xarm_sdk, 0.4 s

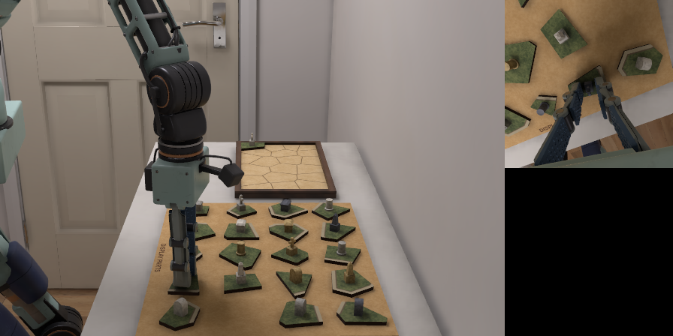R 391 -354 41, 0 1 -100, -34 -94 -1, 24. Base. Camera 331 -1270 553, 16 92 -36, 99 -17 1
arm.set_servo_cartesian([390.5, -353.7, 41.2, -179.7, 0.2, -20.2])
arm.set_gripper_position(145)
base.move(0.0, 0.0, 0.0)

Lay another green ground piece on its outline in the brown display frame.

arm.set_servo_cartesian([391.3, -353.6, 41.2, -179.7, 0.0, -20.2])
arm.set_gripper_position(53)
base.move(-0.1, -0.2, 0.0)
